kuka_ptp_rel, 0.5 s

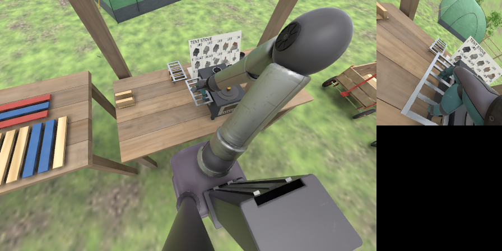R joints 59 27 41 126 52 -2 -80, 467 -109 178, 0 -1 -100, 100 1 0, 76, tips 15 2 124, 24 93 125, 6 93 126, -10 43 56, -22 42 51. Torso joints 598. Base. Camera 0 133 802, 41 -14 -90, -32 -95 0

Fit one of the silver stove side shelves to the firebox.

PTP_REL {A1 -0.16, A2 0.12, A3 -0.19, A4 -0.17, A5 -0.02, A6 0.04, A7 -0.02}
GRIP(87.7)
SET_thumb({thumb_x 0.0, thumb_y -9.6, thumb_z -0.1})
SET_index({index_x 0.0, index_y 7.3, index_z -0.1})
SET_middle({middle_x 0.1, middle_y 6.1, middle_z 0.2})
SET_ring({ring_x 0.4, ring_y -1.0, ring_z 5.9})
SET_little({little_x -0.2, little_y -0.8, little_z 4.2})
